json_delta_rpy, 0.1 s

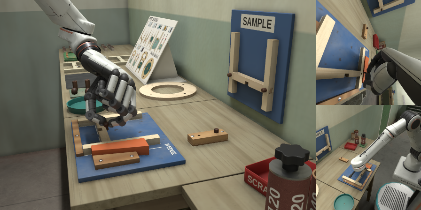R 448 226 62, -31 -53 -79, 86 -51 0, 0, tips 24 52 154, 27 78 157, 9 63 96, -14 59 85, -31 57 77. Base. Camera 394 -496 362, 23 91 -33, 97 -26 -2

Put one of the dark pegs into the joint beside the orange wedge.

{"arm": {"position": {"x": 0.8, "y": -4.0, "z": -0.3}, "rotation": {"roll": -4.9, "pitch": 2.2, "yaw": 4.6}}}
